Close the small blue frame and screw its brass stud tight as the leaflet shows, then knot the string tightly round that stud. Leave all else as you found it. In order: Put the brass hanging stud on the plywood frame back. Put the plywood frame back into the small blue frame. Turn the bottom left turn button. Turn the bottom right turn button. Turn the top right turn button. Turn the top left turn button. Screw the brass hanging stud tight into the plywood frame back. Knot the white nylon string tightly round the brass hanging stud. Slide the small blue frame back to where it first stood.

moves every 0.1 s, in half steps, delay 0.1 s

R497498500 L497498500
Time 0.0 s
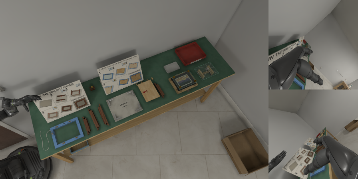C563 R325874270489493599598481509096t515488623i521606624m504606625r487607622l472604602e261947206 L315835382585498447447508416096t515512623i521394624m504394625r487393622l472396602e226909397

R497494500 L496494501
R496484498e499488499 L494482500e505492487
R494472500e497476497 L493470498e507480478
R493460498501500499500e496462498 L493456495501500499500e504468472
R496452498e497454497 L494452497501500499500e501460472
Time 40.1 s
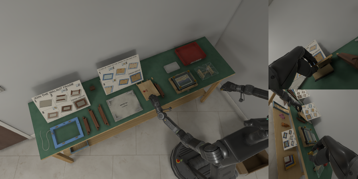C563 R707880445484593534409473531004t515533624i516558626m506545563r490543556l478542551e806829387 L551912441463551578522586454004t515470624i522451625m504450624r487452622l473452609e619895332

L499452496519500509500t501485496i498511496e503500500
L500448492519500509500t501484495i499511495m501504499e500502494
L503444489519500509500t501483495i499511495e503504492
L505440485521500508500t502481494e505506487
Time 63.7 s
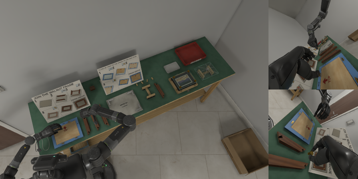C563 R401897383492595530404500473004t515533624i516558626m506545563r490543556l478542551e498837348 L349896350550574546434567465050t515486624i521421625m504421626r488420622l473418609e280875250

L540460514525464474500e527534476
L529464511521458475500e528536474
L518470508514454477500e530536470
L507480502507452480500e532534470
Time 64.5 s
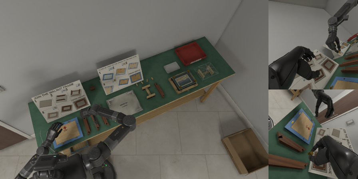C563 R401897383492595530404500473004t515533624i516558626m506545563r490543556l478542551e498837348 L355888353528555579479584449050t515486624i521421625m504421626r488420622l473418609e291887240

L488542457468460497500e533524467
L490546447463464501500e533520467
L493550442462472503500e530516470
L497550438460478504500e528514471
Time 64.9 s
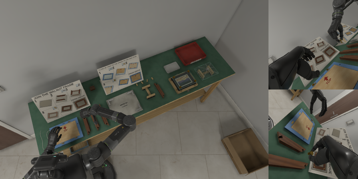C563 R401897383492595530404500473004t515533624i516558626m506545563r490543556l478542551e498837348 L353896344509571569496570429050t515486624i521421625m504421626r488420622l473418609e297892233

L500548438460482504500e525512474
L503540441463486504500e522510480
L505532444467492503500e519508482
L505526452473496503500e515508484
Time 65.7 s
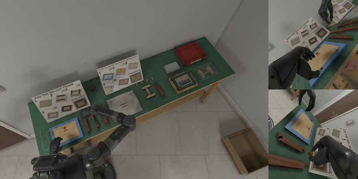C563 R401897383492595530404500473004t515533624i516558626m506545563r490543556l478542551e498837348 L353910324498592538504538408050t515486624i521421625m504421626r488420622l473418609e304895226

hold
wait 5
Lt504498501i500496500m500499500
Lt529482499i501481498m500488501r500496500l499499500
Lt550460486i503459490m500464500r499483500l497492498
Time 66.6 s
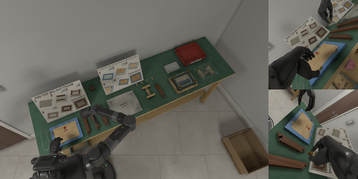C563 R401897383492595530404500473004t515533624i516558626m506545563r490543556l478542551e498837348 L353910324498592538504538408051t519485625i521418625m504420626r488420622l473418609e304895226

Lt547441468i505448477m500444489r497460494l492477491
Lt517435456i504460476m500445477r496448482l490470485
Lt489448462i502481484m500465478r497463482l492475484
Lt487473479i501492492r498483487l496486489
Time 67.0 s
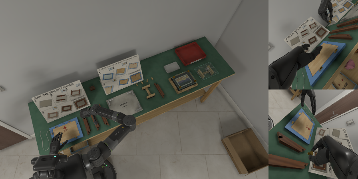C563 R401897383492595530404500473004t515533624i516558626m506545563r490543556l478542551e498837348 L353910324498592538504538408042t571415587i526361602m504356611r484369611l463390598e304895226

L497500500t494492494i499500500m500497497
Lt499506506i494522518m500522515r500507506l499500500
Lt494521513i490555530m500570520r502544518l501518511
Lt482535512i493580522m501598486r505586498l510560509
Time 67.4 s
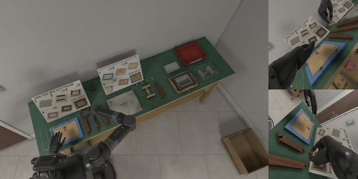C563 R401897383492595530404500473004t515533624i516558626m506545563r490543556l478542551e498837348 L353910325498592538504538408020t559403580i522372612m504364616r483367609l461383591e304895226

Lt470543501i497565507m502577457r506583460l516574479
Lt472535494i500535498m501533458r505546451l512552459
Lt481522495m501507481l509517464
Lt493508497
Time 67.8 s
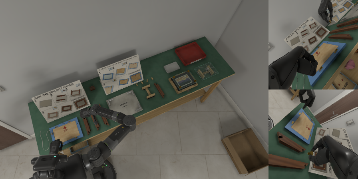C563 R401897383492595530404500473004t515533624i516558626m506545563r490543556l478542551e498837348 L353910324498592538504538408000t526452584i516446626m506456579r490460573l477461565e304895226

Lt496503497i500504499m501500495r500500494l501500495
L499506499i500504499r500500495
L497522500m500500497
L497538500t499501499i500503499
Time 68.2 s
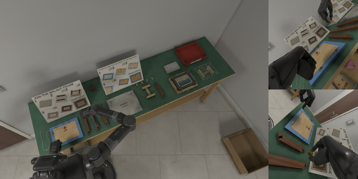C563 R401897383492595530404500473004t515533624i516558626m506545563r490543556l478542551e498837348 L353911324498592538504538408000t522455581i517450625m507456575r490460567l478461560e304895225

L497552500
L497550500i500501500
L497542503
L495526507
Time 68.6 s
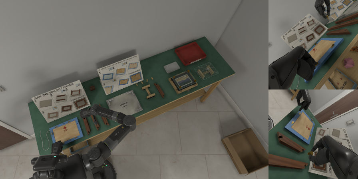C563 R401897383492595530404500473004t515533624i516558626m506545563r490543556l478542551e498837348 L353920325498592538504538408000t521456580i517452625m506456574r490460566l478461560e306895222

L494514511
L492504515
L492500518
L491498519
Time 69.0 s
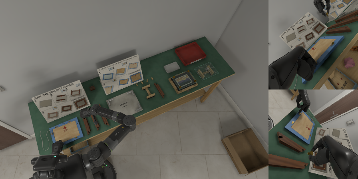C563 R401897383492595530404500473004t515533624i516558626m506545563r490543556l478542551e498837348 L352923327498592538504538408000t521456580i518455624m506456574r490460566l478461560e306896223

L486498518
L484500515
L481500509i499497501
L483496508
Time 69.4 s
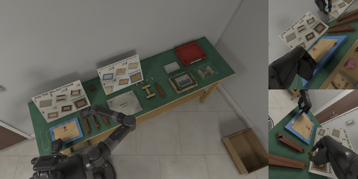C563 R401897383491595530404500473004t515533624i516558626m506545563r490543556l478542551e498837348 L350923330498592538504538408000t521456580i518454624m506456574r490460566l478461560e305896225

L487492504i499496501
L498484504500502500500
L514476503500504500500
L539476510500508500500i500498501e507510531
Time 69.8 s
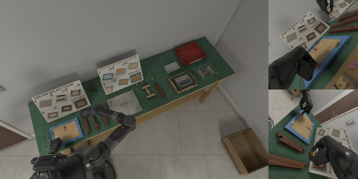C563 R401897383492595530404500473004t515533624i516558626m506545563r490543556l478542551e498837348 L349921331498592538504538408000t521456580i517453624m506456574r490460566l478461560e303895226

L565484514500514500500i500498501
L584490518500520500500i500499500
L594494520499522499500i500501500
L594498520499522499500
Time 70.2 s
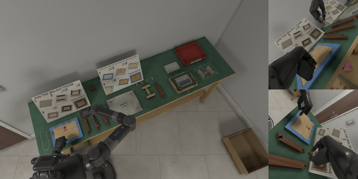C563 R401897383492595530404500473004t515533624i516558626m506545563r490543556l478542551e498837348 L364918335503592538493538408000t521456580i518453624m506456574r490460566l478461560e309899236

L587502518500522500500
L569508513500518500500e527510538
L543516509501512499500e515506522
L520520507e505502509
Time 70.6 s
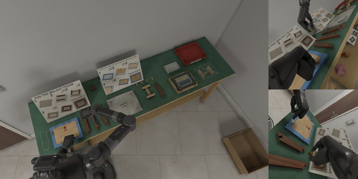C563 R402897383492595530404500474004t515533624i516558626m506545563r490543556l478542551e498837348 L378919337507593537482538409000t521456580i517452625m506456574r490460566l478461560e315901242

L504520507e503500503
L495512510e500498506
L494506514e498500510
L492500518e498498513
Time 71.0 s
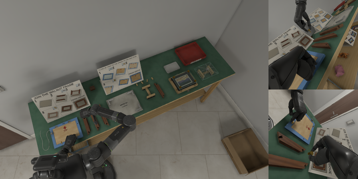C563 R401897383492595530404500473004t515533624i516558626m506545563r490543556l478542551e498837348 L379923340508592538481538410000t521456580i517452624m506456574r490460566l478461560e315901244

L492498518e498498515
L488498516i500499500e495496513
L484500515e491496511
L481500509i500501500e490496507
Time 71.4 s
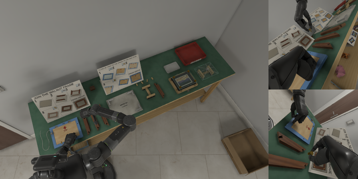C563 R401897383492595530404500473004t515533624i516558626m506545563r490543556l478542551e498837348 L378923343508592538481538410000t521456580i518454624m506456574r490460566l478461560e315901246

L481498506i499499501e489496502
L486492505
L491482502i499498501
L499478501i499497501
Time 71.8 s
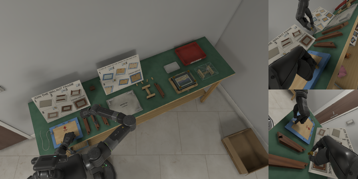C563 R401897383492595530404500473004t515533624i516558626m506545563r490543556l478542551e498837348 L375922344508592538481538410000t521456580i517454624m506456574r490460566l478461560e313900247

L501476501i500498501
L501482501i500501500
L500490500i500501500
hold
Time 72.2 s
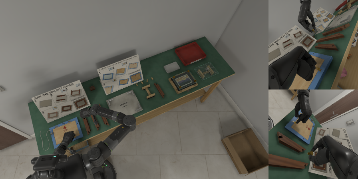C563 R401897383492595530404500473004t515533624i516558626m506545563r490543556l478542551e498837348 L375919345508592538481538410000t521456580i517452625m506456574r490460566l478461560e312900249

hold
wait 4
L491498511
L480498526
L464498549504502499500
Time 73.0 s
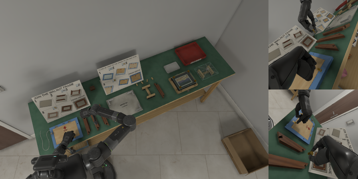C563 R401897383492595530404500473004t515533624i516558626m506545563r490543556l478542551e498837348 L374918347508592538481538410000t521456580i517452625m506456574r490460566l478461560e312899251

L453498565
L443498577507500499500
L443498580
L443498580507500499500e474472548
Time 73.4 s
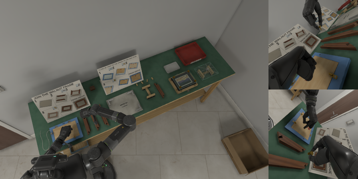C563 R401897383492595530404500473004t515533624i516558626m506545563r490543556l478542551e498837348 L366918359509591540481541411000t521456580i517452625m506456574r490460566l478461560e308897256

L444498581507500499500
L446500574506500497500
L452502566506500497500
L464510547
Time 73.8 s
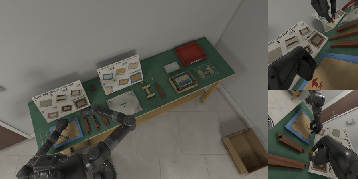C563 R401897383492595530404500473004t515533624i516558626m506545563r490543556l478542551e498837348 L356919375510590543481545412000t521456580i517452625m506456574r490460566l478461560e304891265

L480518526
L494520505
L500516494
L503510486
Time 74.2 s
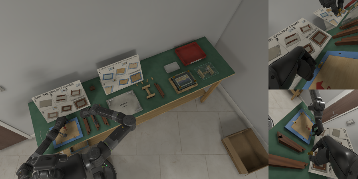C563 R401897383492595530404500473004t515533624i516558626m506545563r490543556l478542551e498837348 L352922380510589545481546413000t521456580i517452625m506456574r490460566l478461560e304889269

L505502482
L505498479
L505498479
Rt500515495i502487495 L509500481
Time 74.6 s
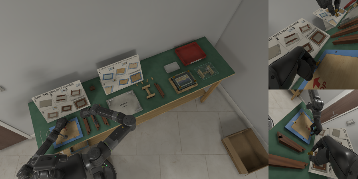C563 R401897383492595530404500473004t515533624i516558626m506545563r490543556l478542551e498837348 L353923377510589545482546413000t521456580i517451625m506456574r490460566l478461560e304891266

L512498484
L516498488
L517498492i500502499
L516494494
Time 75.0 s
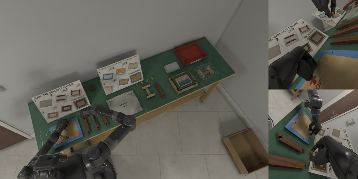C563 R401897383492595530404500473004t514533624i516559626m506545563r490543556l478542551e498837348 L356923375510589545482546413000t521456580i517451625m506456574r490460566l478461560e305892264

L512490495
L497482494i500499501
L482474492500498500500
L455476487501490501500i500500501
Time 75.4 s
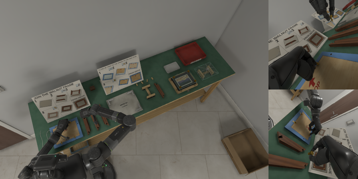C563 R401897383492595530404500473004t514533624i516559626m506545563r490543556l478542551e498837348 L357921374510589545482546413000t521456580i517452624m506456574r490460566l478461560e306893264

L434482484500486500500e474494472
Rt503514495 L416492479500482500500e469492463
L406496480500480500500e469492460
L406500478500478500500e475494458
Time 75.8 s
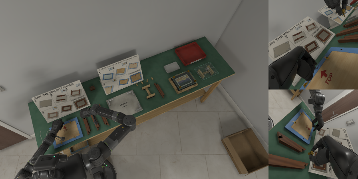C563 R401897383492595530404500473004t515533624i516559626m506545563r490543556l478542551e498837348 L341918371504589546492546412000t521456580i518453624m506456574r490460566l478461560e300891257

L409500481500478500500
L426506484500482500500
L445512488500488500500
L472520490500494500500
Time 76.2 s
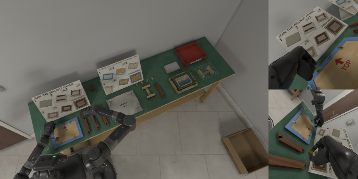C563 R401897383492595530404500473004t515533623i516559626m506545563r490543556l478542551e498837348 L327920368499589546502546411000t521456580i518453624m506456574r490460566l478461560e297891251

L489520491
L502516490
L505508485
L505502482
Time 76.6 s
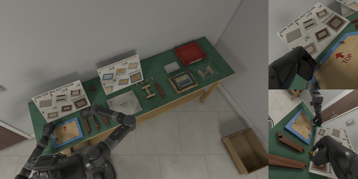C563 R401897383492595530404500473004t515533623i516559626m506545563r490543556l478542551e498837348 L326923366499589546503546411000t521456580i518453624m506456574r490460566l478461560e298892249

L505498479
L507498480
L511498482i500499500
L515498486
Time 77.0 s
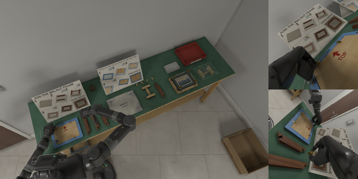C563 R401897383492595530404500473004t515533623i516559626m506545563r490543556l478542551e498837348 L327923363498589546503546411000t521456580i517453624m506456574r490460566l478461560e298892246

L517498489
L516498494i499498501
L514496495
L509488495i499497501
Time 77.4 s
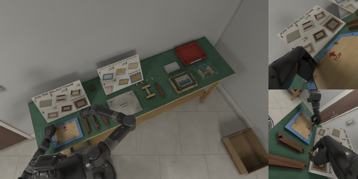C563 R401897383492595530404500473004t515533623i516559626m506545563r490543556l478542551e498837348 L330923361498589546503546411000t521456580i517453624m506456574r490460566l478461560e300894245

L504480496
L499476496
L496478496i500501500
L494484497
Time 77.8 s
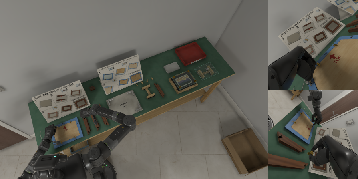C563 R401897383492595530404500473004t515533623i516559626m506545563r490543556l478542551e498837348 L331920361499589546503546411000t521456580i517451625m506456574r490460566l478461560e300893245

hold
hold
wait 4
R493502495500506500500 L502498496499504501500
R482506492500512500500 L506498492497510503500
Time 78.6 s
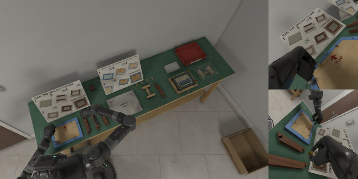C563 R401897383492595530404500473004t515533623i516559626m506545563r490543556l478542551e498837348 L330918361498589546503546411000t521456580i517452624m506456574r490460566l478461560e299893245

R468514486497522500500 L509498486491520505500
R456518481496530501500 L512498481487528507500
R447524478496538501500 L512498478486532508500
R444524478496540504500 L517498477484536506500
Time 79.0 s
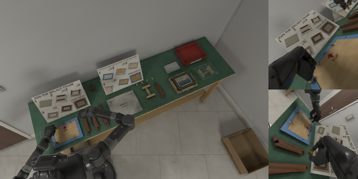C563 R397900381495596529401499486004t515533623i516559626m506545563r490543556l478542551e495839350 L332918358500591541491541409000t521456580i517452624m506456574r490460566l478461560e293888247

R443526476496542504500t501513496i503485495e455534522 L518498475483538508500
R444524478496542504500e448542520 L518496475483538508500
R444526478496542504500 L520496474483538508500
R447526481496540504500 L521496475483538508500e462440535
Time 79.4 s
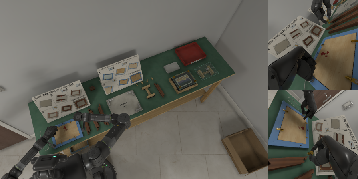C563 R385906377502597525401497517004t515533624i517559626m506545563r490543556l478542551e483849355 L336919353504595529464529411000t521456580i517452624m506456574r490460566l478461560e281875253

R457528483497534503500 L521496475483538508500e469442540
R467530487499526501500 L519498477483538508500e476448539
R483532491499516501500 L519498477483536508500e483456537
R492530494 L521496475484536509500
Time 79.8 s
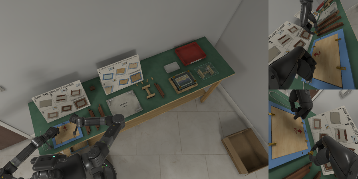C563 R377911374505597523407497536004t515533624i517559626m506545563r490543556l478542551e476856356 L340919349505598519444518419000t521456580i517452624m506456574r490460566l478461560e277867258

R500524497 L524496476484538509500
R501516499 L524496476483538508500
R500508497 L522496477483536508500
R500502497 L519498477486532508500
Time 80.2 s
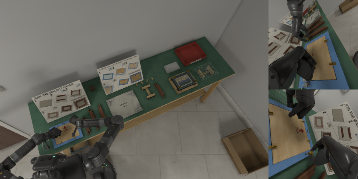C563 R376916374505597522408496539004t515533624i517559626m506545563r490543556l478542551e474859355 L343918344502600507425506434000t521456580i517452624m506456574r490460566l478461560e275861266

L514498482488524505500
Rt503513496i501485495 L510498488491518502500
L505498493
L502498496499504501500
